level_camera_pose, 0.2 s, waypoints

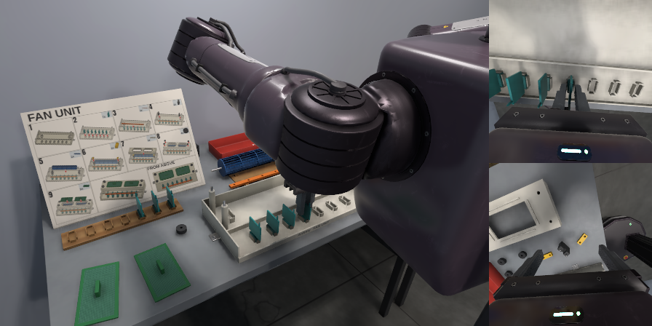R 458 439 892, 0 100 0, 29 0 -96, 110. L 159 533 677, 0 100 -1, 87 0 50, 16. Base. Camera 569, 0 51 86, 100 -1 0
R615610473500600500529500404110 L540633419500600499587500550016 B500500500

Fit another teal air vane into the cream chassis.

L540630419
